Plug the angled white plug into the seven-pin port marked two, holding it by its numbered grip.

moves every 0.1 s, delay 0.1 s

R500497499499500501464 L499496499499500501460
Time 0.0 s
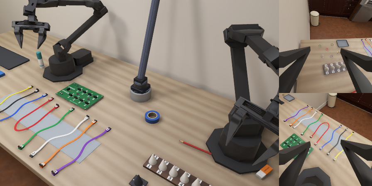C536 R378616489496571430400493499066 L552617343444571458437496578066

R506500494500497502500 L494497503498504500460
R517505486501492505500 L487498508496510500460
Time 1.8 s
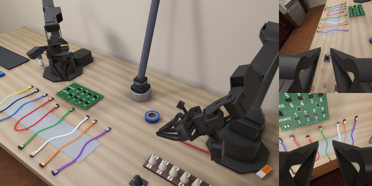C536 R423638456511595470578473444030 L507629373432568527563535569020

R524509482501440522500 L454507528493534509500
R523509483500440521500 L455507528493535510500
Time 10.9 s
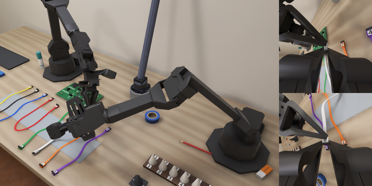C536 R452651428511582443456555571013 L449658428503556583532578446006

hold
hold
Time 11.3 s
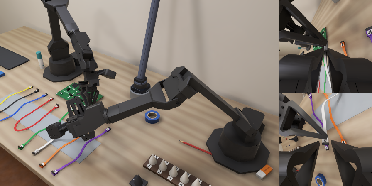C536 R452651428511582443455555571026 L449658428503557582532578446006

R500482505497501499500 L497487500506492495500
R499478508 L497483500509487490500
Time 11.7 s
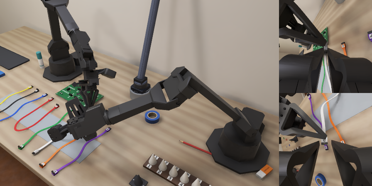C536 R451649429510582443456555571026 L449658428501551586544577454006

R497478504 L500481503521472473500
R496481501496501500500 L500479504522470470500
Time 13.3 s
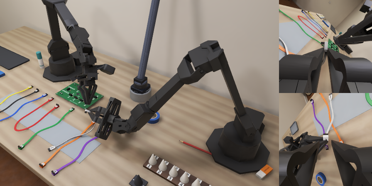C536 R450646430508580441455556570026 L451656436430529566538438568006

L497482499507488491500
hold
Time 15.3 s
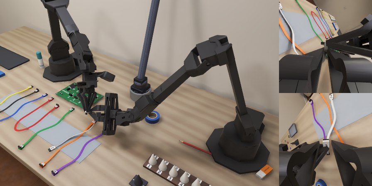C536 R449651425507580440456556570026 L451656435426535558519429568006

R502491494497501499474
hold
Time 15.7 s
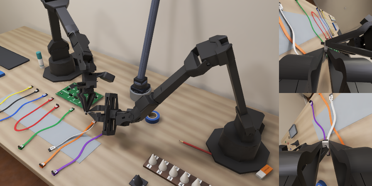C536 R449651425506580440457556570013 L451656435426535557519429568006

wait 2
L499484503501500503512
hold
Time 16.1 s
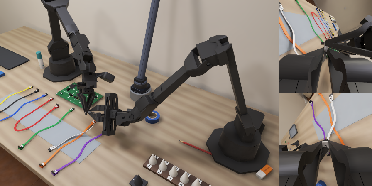C536 R449651425506580440457557570013 L451656435426535557519429568006

hold
hold
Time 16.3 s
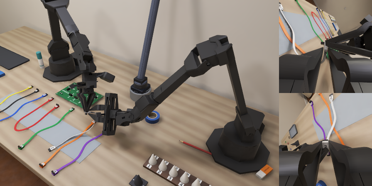C536 R449651425506579440457557570013 L451656435426535558519429568018

R501490498 L501482498502500503500
R496487501 L506480494
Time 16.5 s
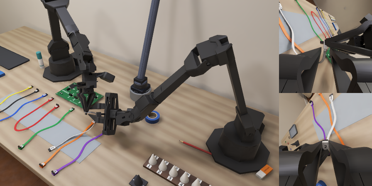C536 R449651425506579440457557570013 L451656435426535558519429568018

R490485507498504496500 L514476487
R482484515500512490500 L523472481
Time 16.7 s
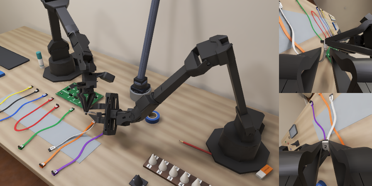C536 R448651425506580440456556570013 L452655435427535558519429567018

R477482522503524483500 L532470476501500503500
R474483529505534478500 L539469474
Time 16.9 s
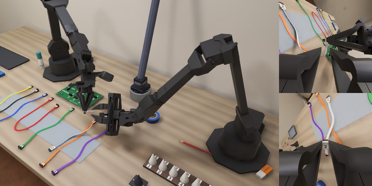C536 R446650428505580441464557574013 L456653431426535558519429567018

R473485533507541475500 L539471475
R474486535508544474500 L535474478500500502500
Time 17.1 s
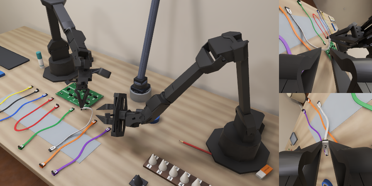C536 R441649433503582443487557581013 L463650427426535558519428567018

R476488535508545474500 L526479484
R477490535508546475500 L516484491
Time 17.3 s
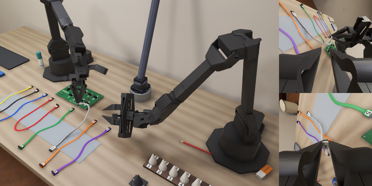C536 R437649438501585447516552584013 L468648424426535558519428567018

R480492534507547477500
R483493533507547478500
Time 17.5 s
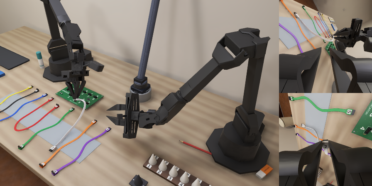C536 R434648444500587452545543578013 L471647422427536558518429567018

R485495532507547479500
R487496532507547480500
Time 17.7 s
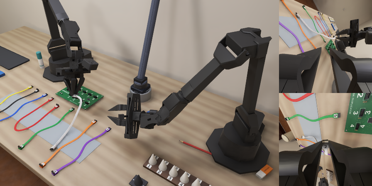C536 R431648449497590456570533564013 L471647422427536558518428567018

R489498531506548481500
R490500529506548482500
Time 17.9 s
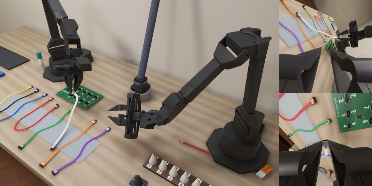C536 R429649454496592461588522543013 L471647422427536558518428567018

R492503528506548484500
R494505526506549485500
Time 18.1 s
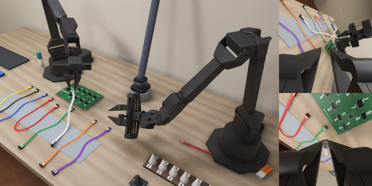C536 R427650459495594466598512517013 L471647422427536558518428567018

R495509525506550487500
R497514525506550488500
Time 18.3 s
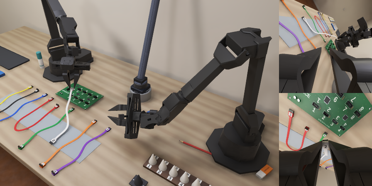C536 R426651463493596472599503488013 L471647422427536558518428567018

R498519523506544491500
R499523519505535493500
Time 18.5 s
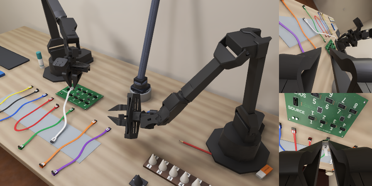C536 R425654467492597477591498460013 L471647422427536558518428567018

R500525514503523496500
R501523508
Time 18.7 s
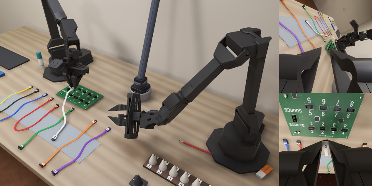C536 R425658470492598482581496442013 L471647422427536558518428567018

R502518504
R501512501
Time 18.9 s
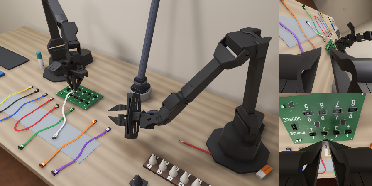C536 R425662471492598483577496437013 L471647422427536558518428567018

R501507500
hold
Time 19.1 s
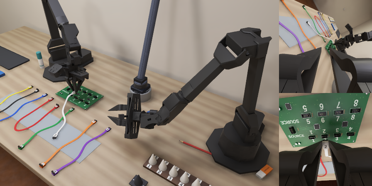C536 R425664472492598483577496437013 L471647422427536558518428567018

hold
hold
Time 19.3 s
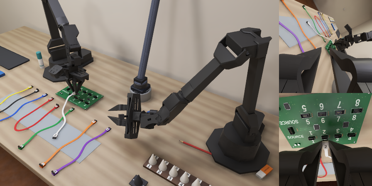C536 R425664472492598483577496437013 L471647422427536558518428567018

hold
R500501499500500499500
R499503499501499498500
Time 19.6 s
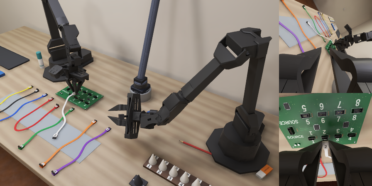C536 R425664472492598483577496437013 L471647422427536558518428567018

R498505499
R498506498
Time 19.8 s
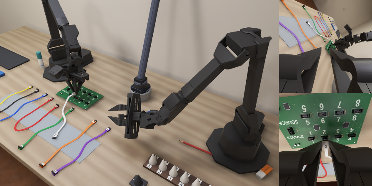C536 R425665472493598484578496438013 L471647422427536558518428567018

R499505498500501500500
R500504499
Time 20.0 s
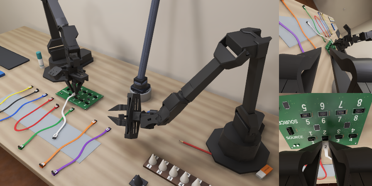C536 R424666471493598484578495437013 L471647422427536558518428567018

R500503499
R501503499 L499488500
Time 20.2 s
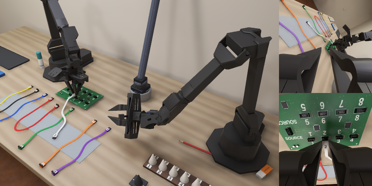C536 R424667471493599485577496437013 L471647422427536558518428567018

R500503500
R499504499
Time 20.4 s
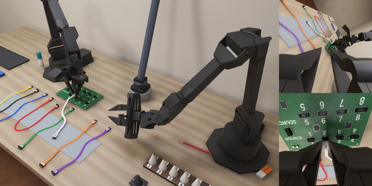C536 R424667472492599485577496437013 L471647422427536558518428567018

hold
R499502499500500500500
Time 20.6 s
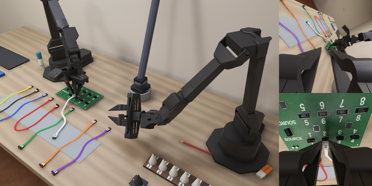C536 R424667472493599484578496437013 L471647422427536558518428567018

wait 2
R498504501501500500500
R497507502502500501500
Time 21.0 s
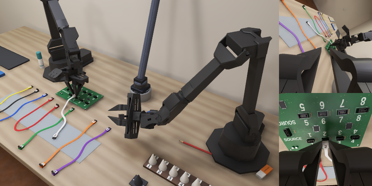C536 R424668472493599484578496437013 L471647422427536558518428567018

R496509504503500501500
R495511506504501501500
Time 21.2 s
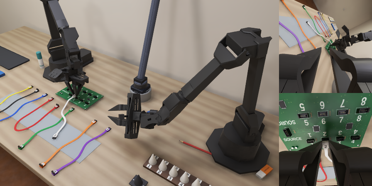C536 R424668472493599485578496437013 L471647422427536558518428567018

hold
R495510506
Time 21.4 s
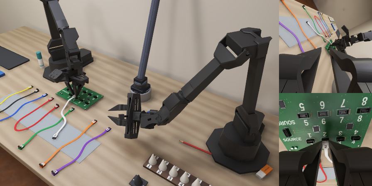C536 R424669472493599485578496437013 L471647422427536558518428567018

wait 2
R499499499500501500500
R503491493497500498500
R504489492
R504490492
R503492494
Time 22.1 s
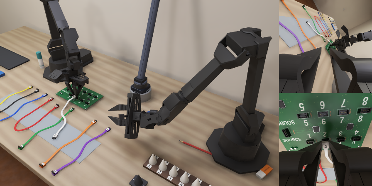C536 R424669472493599486578496438013 L471647422427536558518428567018

R502495496498500499500
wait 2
R499501501501500500500
R497506505502501502500
R496507506503501502500
hold
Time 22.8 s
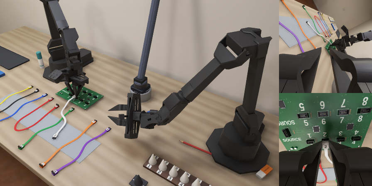C536 R424669472493599486578497437013 L471647422427536558518428567018

hold
hold
hold
R502497497499500499500
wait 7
R502497497499500499515
